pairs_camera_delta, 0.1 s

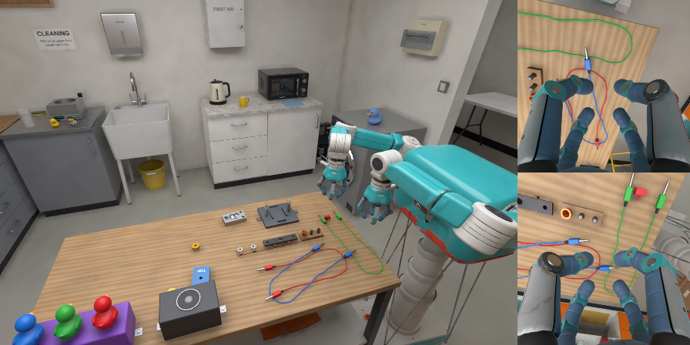R 281 82 1058, 0 86 51, 96 13 -23, 34, tips 0 -24 123, 24 0 123, 0 24 123, -24 0 123. L 393 153 942, 1 87 50, 96 14 -26, 34, tips 0 24 123, 24 0 123, 0 -24 123, -24 0 123. Base. Camera 829, -1 -86 -51

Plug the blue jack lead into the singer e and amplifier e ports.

R: position x=-1 y=+1 z=+0 rotation rx=+0.0 ry=+0.0 rz=+0.1 | L: position x=-1 y=+1 z=+0 | base forward=+27 left=-3 turn_left=+4.6
